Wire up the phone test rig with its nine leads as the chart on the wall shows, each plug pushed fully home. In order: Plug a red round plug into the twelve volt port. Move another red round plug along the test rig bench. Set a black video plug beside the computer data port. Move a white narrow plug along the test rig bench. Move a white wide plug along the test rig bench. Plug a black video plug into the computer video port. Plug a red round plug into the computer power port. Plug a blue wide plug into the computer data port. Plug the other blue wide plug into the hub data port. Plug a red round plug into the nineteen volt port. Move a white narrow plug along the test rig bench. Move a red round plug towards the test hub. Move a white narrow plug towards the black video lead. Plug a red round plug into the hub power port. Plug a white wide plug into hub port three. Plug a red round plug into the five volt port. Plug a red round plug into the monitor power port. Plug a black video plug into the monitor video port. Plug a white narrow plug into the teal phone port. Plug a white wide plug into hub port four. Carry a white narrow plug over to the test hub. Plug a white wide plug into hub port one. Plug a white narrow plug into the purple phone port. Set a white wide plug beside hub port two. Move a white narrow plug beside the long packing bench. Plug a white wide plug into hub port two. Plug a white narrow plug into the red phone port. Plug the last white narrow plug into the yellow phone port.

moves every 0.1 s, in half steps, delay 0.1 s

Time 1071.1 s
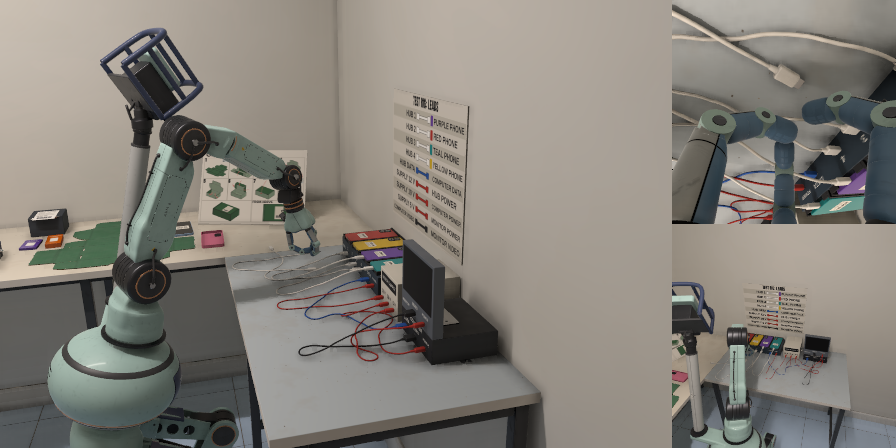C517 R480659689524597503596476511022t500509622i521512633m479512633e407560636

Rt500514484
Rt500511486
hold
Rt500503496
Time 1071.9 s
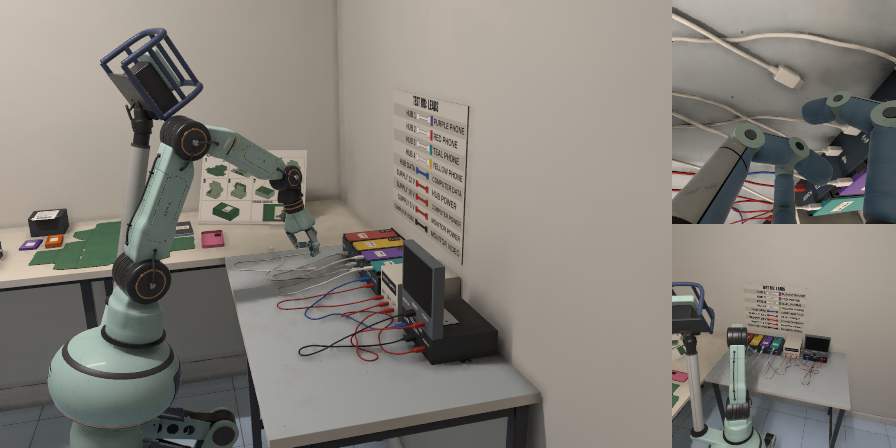C517 R480660690524597503596476510035t500528600i521512633m479512633e407560636

R493542517500510500500
R494548515499510502500t500500501
R496548509500508500500
R498538503500504500500
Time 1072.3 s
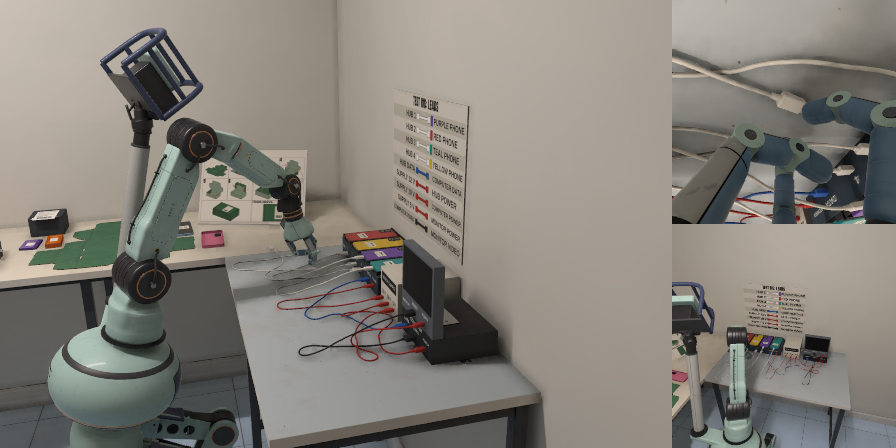C517 R479670693524597500597476503036t500529602i521512633m479512633e412563642

R499526502
R500516500
R500510500
hold
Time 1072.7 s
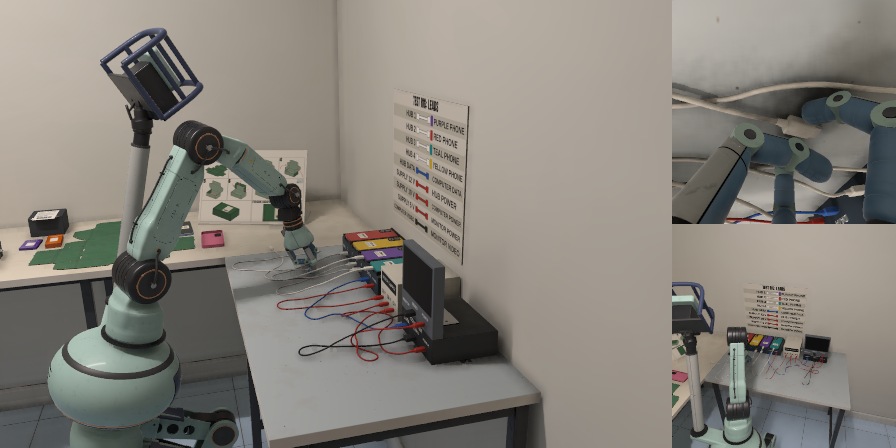C517 R478675693524597500597476502035t500528603i521512633m479512633e414564643

hold
hold
R500502500
R500498500
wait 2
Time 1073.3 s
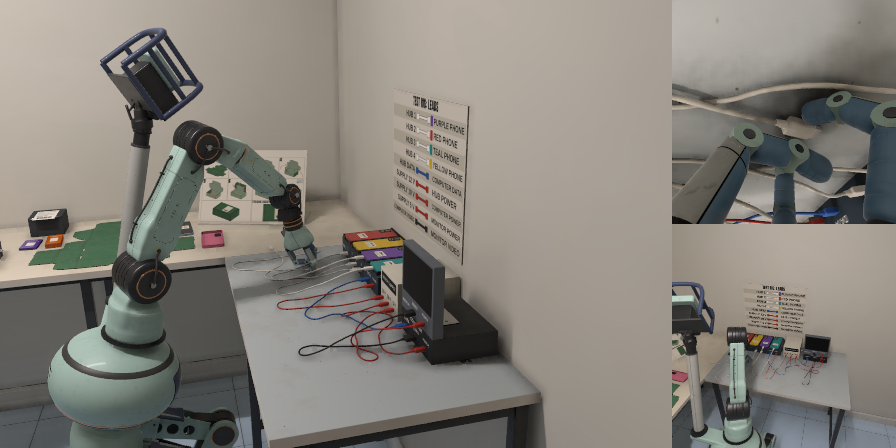C517 R478675693524597500597476502035t500528603i521513633m479513633e413564643

hold
Ri493496502m507496502
Ri492495500m508495500
Ri493495501m508495500
Ri492494500m508494499
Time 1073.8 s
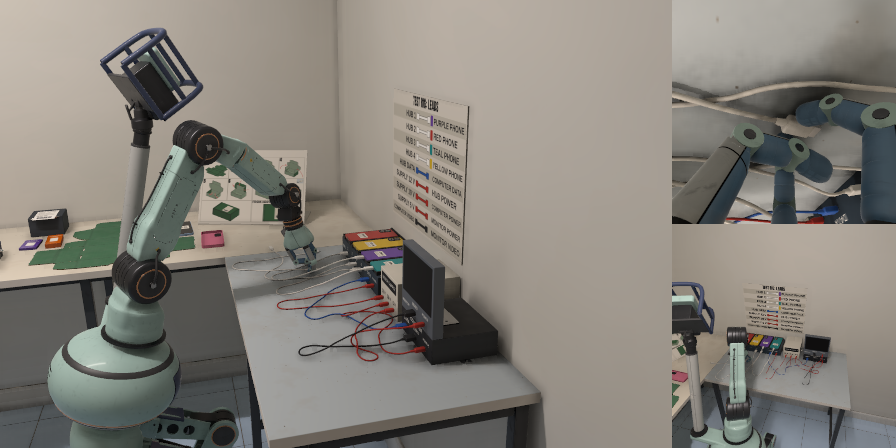C517 R478674693524597500597476502026t500528603i515509634m485509634e413564643

Ri492494499m509494498
R498504499i491494498m510494497
Rt500500499m510496496
Rt500500498
hold
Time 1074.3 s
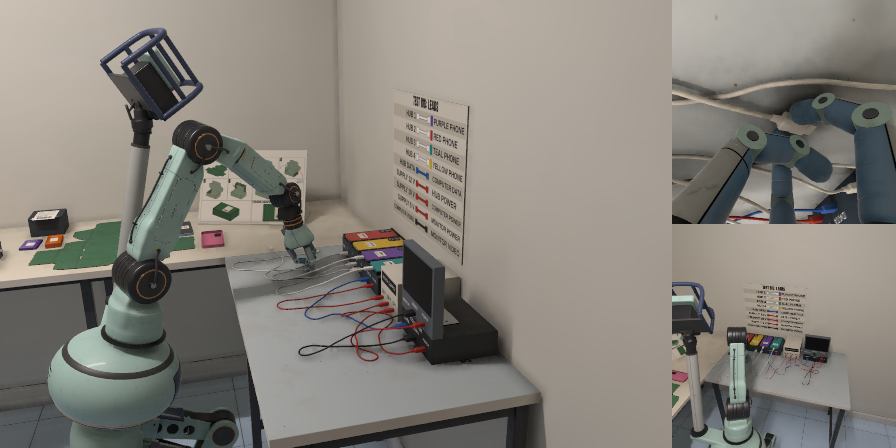C517 R479673693524597500597476502023t500528601i514506636m486505636e413564643

hold
R500496500
R500482500t500500501
R502468501i491498496m509499495
R500462500t500500502i491500496
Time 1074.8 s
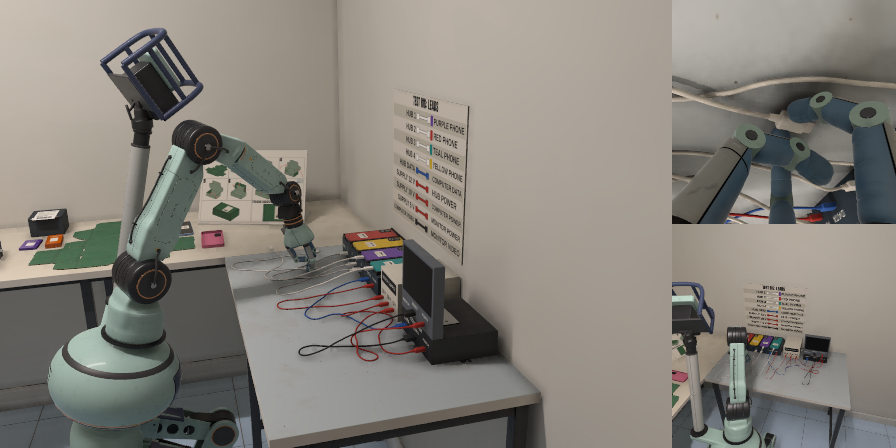C517 R479671693524597500597476502022t500528601i514504636m486504636e412563642

R500468500
R500478500
R500490500
hold
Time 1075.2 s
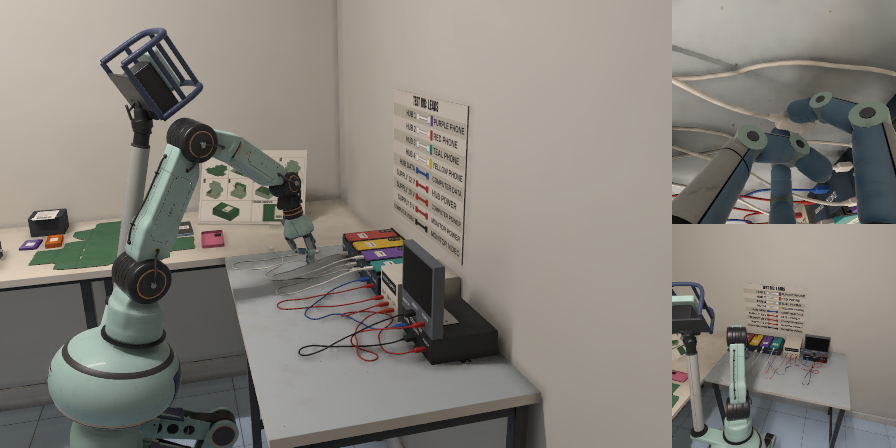C517 R479665693524597500597476502022t500528603i514504636m486504636e410562640

hold
R500482500500498500500
R506466499500494500500
R535464493500486500500
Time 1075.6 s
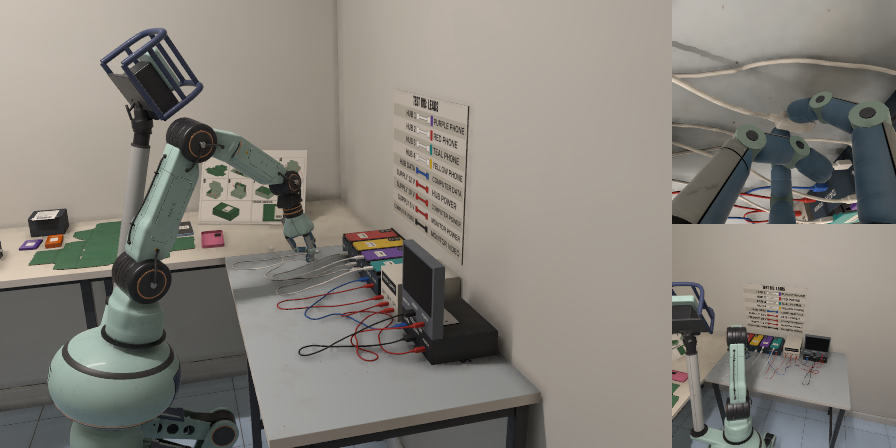C517 R479662693524597501597476503022t500528603i514504636m486504636e409561639

R568474484500480500500
R586492480500478500500
R586506480501478498500
R566510486501484498500
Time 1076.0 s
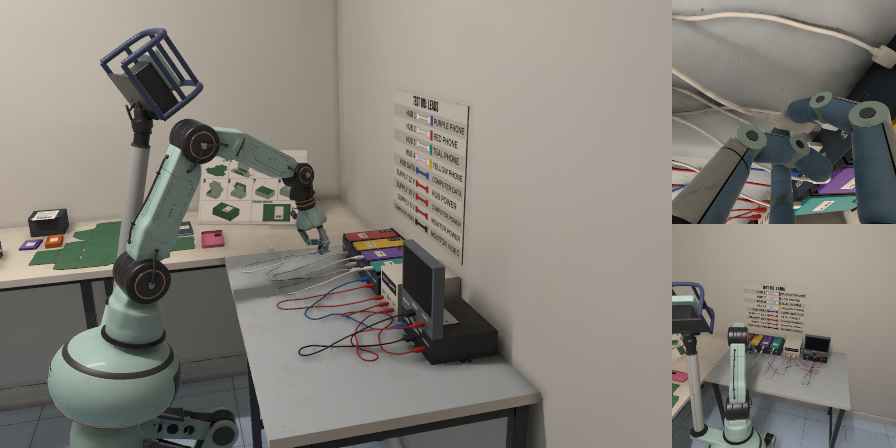C517 R493658690523597504596477517022t500528603i514504637m486504636e416564640

R544506490501490498500
R521504495
R507500497
R500500500498500499500
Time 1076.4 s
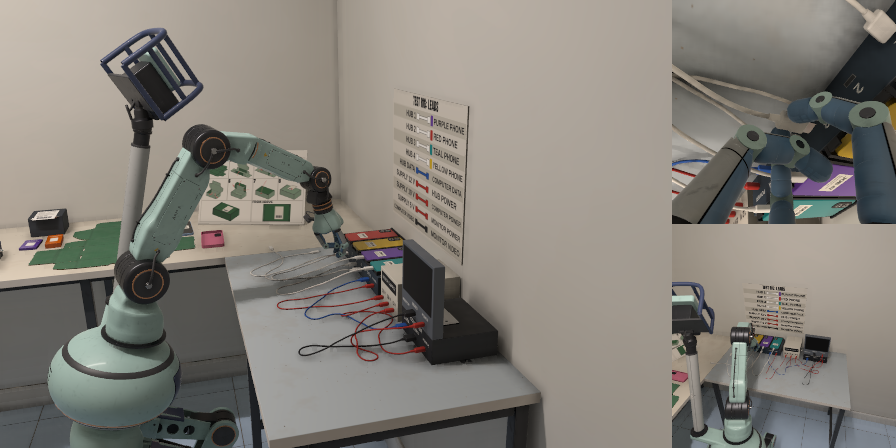C517 R501660688523597506594476523022t500528603i514504637m486504636e419566641

R500500500
hold
R499500502
R499504509
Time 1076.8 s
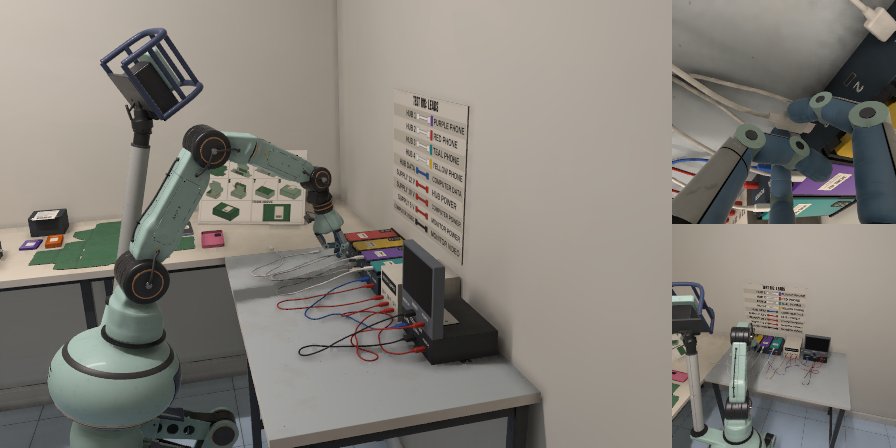C517 R501659688524597506594476523022t500528603i514504637m486504636e419566641

R498510520503500500500
R497516535506502499500
R496522544506502499500
R499524546506502499500
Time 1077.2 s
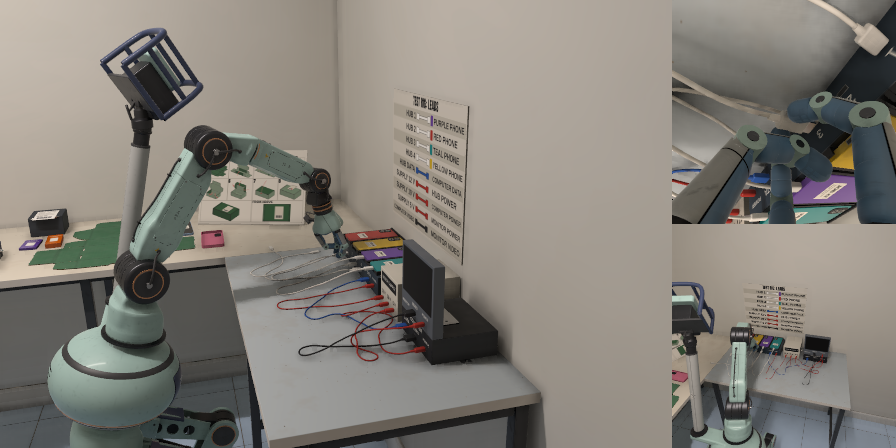C517 R501662694524597508594475522022t500528603i514504637m486504636e421568644

R501528543507502500500
R506524526506502499500
R507518510
R506510502503500500500
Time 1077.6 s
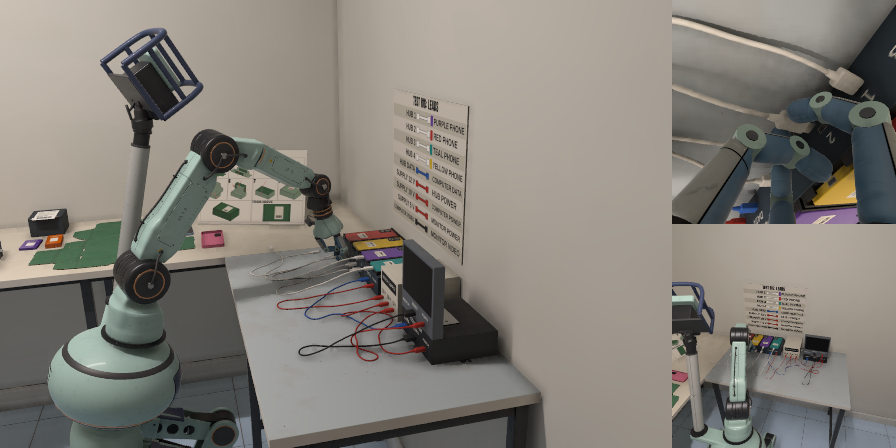C517 R501667701524596511595474520022t500528603i514504637m486504636e424571647

hold
hold
hold
R509500501496504502500t500500498
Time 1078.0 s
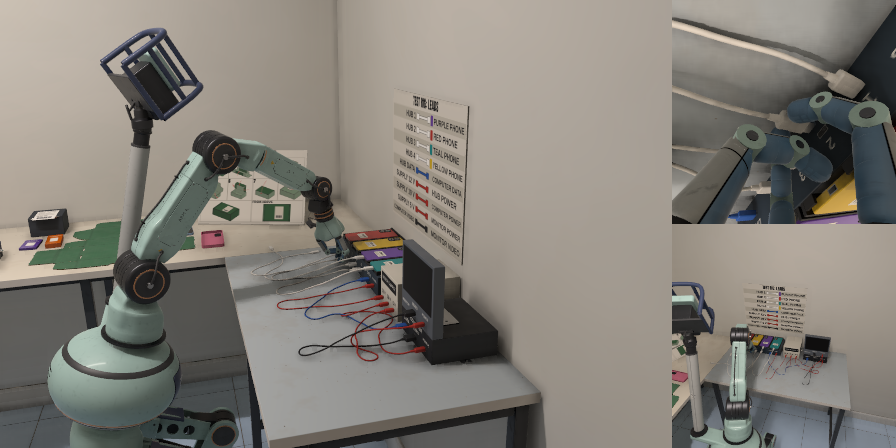C517 R502668701525596512594474519022t500528603i514504637m486504636e424571647

R516500502494506505500t500499497
R515502503495504504500
R510500503
R508500503
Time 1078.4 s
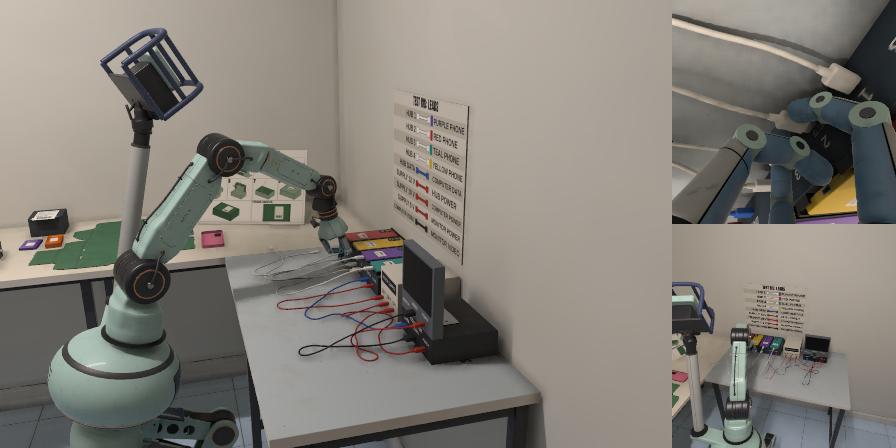C517 R504668702523597508596476517022t500528600i514504637m486504636e426574649

R507498500t500501501
R506500502
R504500501
R504500501501500491500
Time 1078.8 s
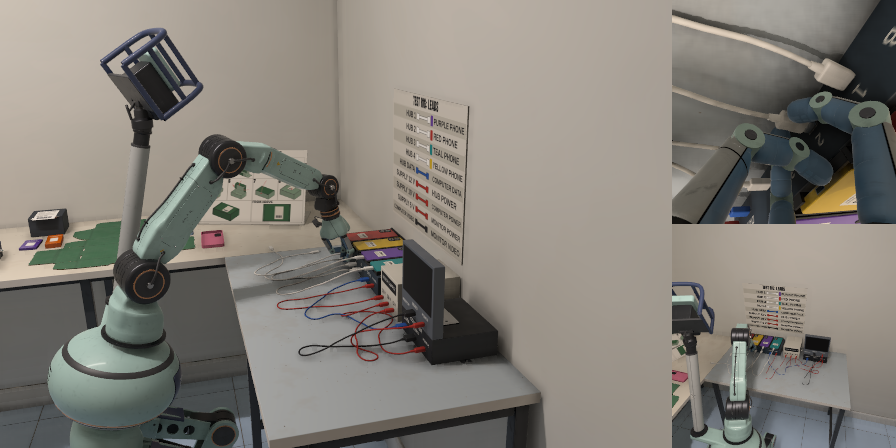C517 R506668702523597508596476517022t500528601i514504636m486504636e427575650

R504500501504500483500
R502498501504500488500
R502500501
R503502500501500498500
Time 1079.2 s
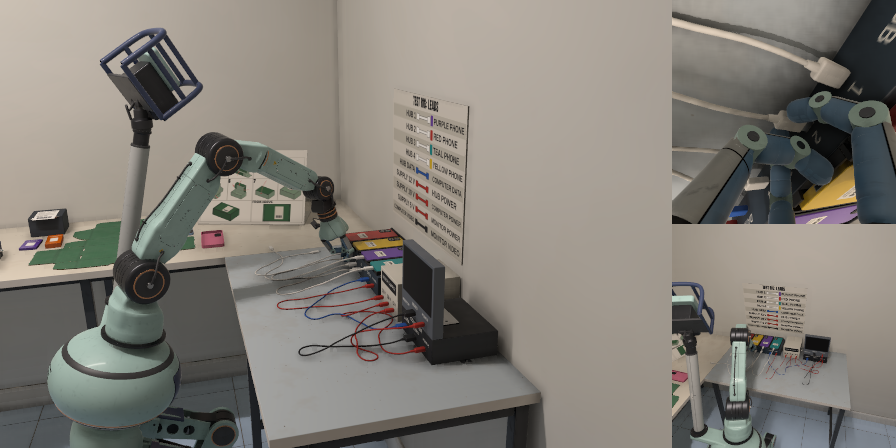C517 R507668702530595510593469517022t500529601i514503636m486503635e425573649

R503500500
hold
hold
Rt500500501i490499501m510499501
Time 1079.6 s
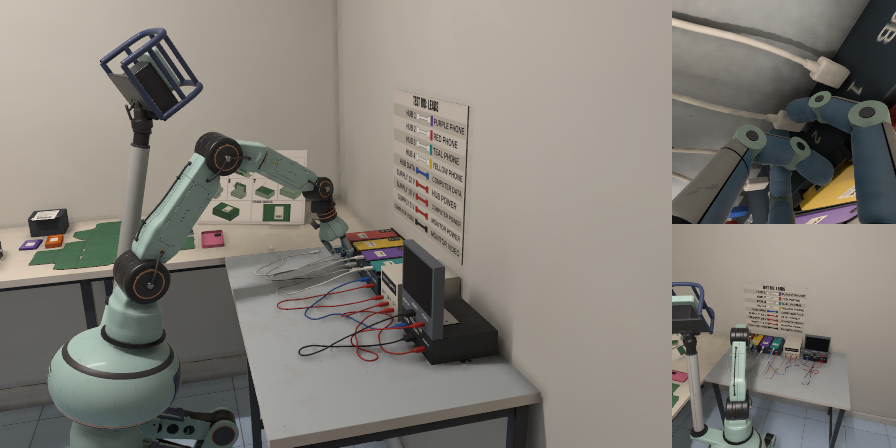C517 R507668702531595510593468517022t500529601i514503636m486503635e425573649

Ri488498497m511498498
Rt500500501m512498497
Ri488499494
Rt500499498i488500494
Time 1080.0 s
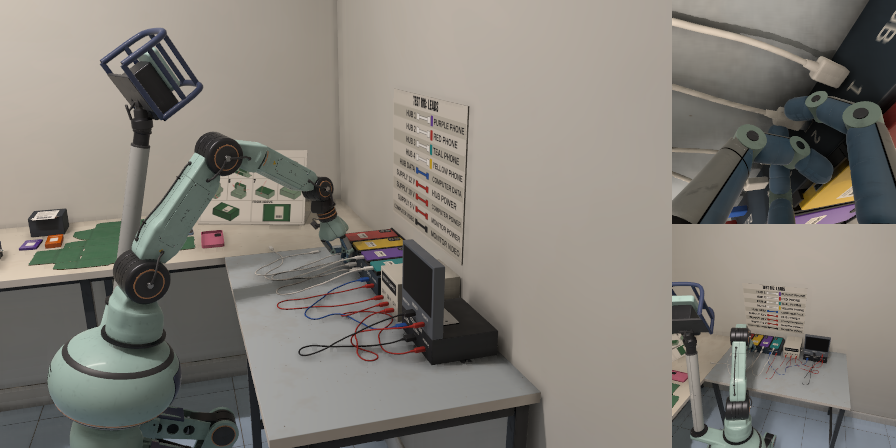C517 R507668702531595510593468517021t500528602i514501639m487502639e425573649

hold
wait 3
R503498500504500498500
R506496499508500496500
R507496497511500495500
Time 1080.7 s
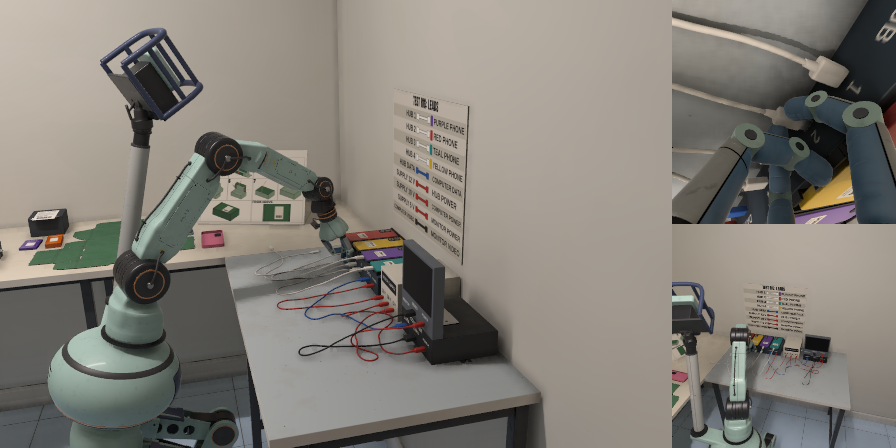C517 R507668702532594512593467516020t500528600i514501639m487501638e424572648

R508500499509500494500
R506500502499502494500
R505500503490500493500
R507502505484500491500
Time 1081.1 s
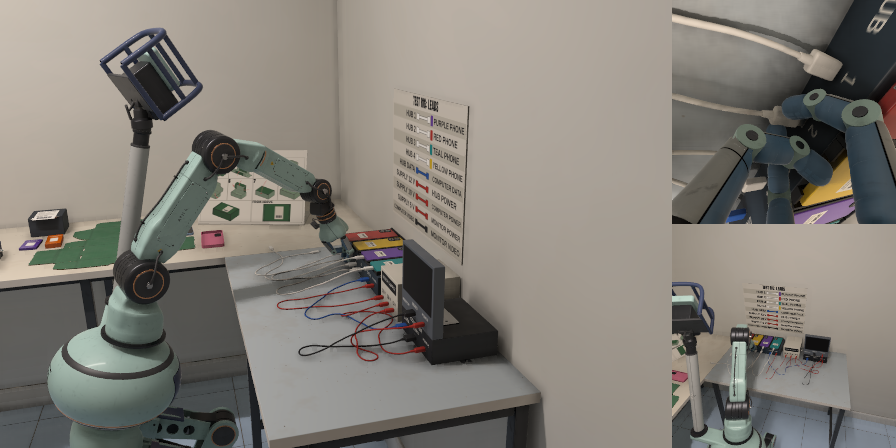C517 R508667702535593514592463515020t500527600i514499638m487500638e424571647

R505502503486500492500
R506500502497500498500
R506500499509500501500
R506500499510500500500
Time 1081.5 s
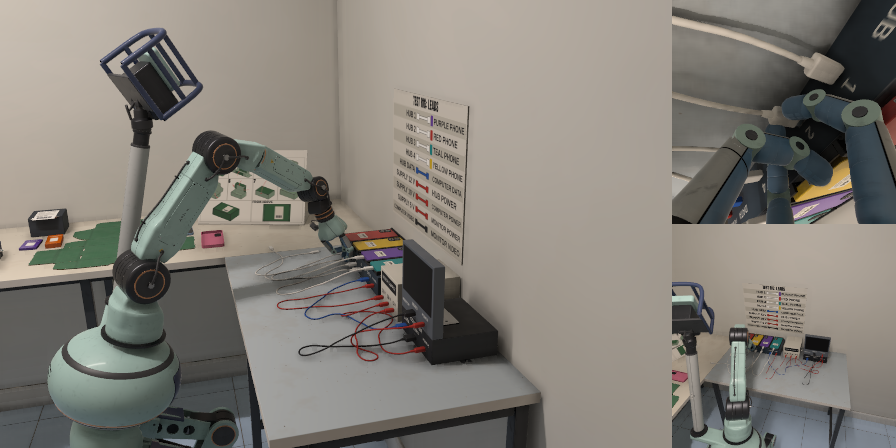C517 R508667702538592509590461517020t500528600i514499638m487499638e424571648

hold
hold
R500502500
R498502499
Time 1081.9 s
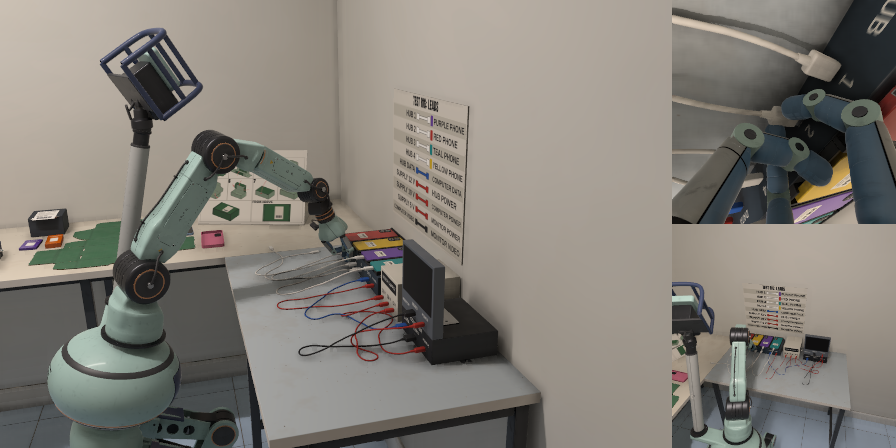C517 R508667702538592512590460516020t500528600i514499638m487499638e423571648

R498502499
hold
hold
Ri505504498m494504500
